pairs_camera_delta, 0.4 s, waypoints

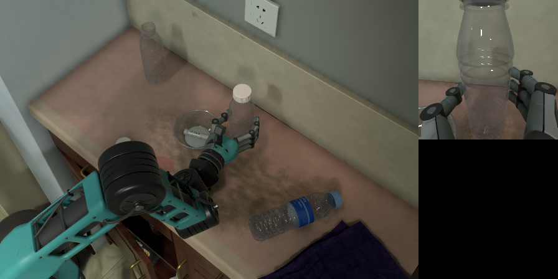R 78 -44 1222, 53 -68 50, 84 40 -36, 58, tips 0 -39 122, 19 34 123, 0 33 123, -19 32 123. Camera 2071, -2 -56 -83

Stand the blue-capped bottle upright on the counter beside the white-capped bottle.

position x=-19 y=+33 z=-55 rotation rx=-21.8 ry=-9.3 rz=+11.2 grip=+20 thumb thumb_x=+0 thumb_y=-7 thumb_z=+0 index index_x=+0 index_y=+11 index_z=+0 middle middle_x=+0 middle_y=+12 middle_z=+0 ring ring_x=+0 ring_y=+13 ring_z=+0
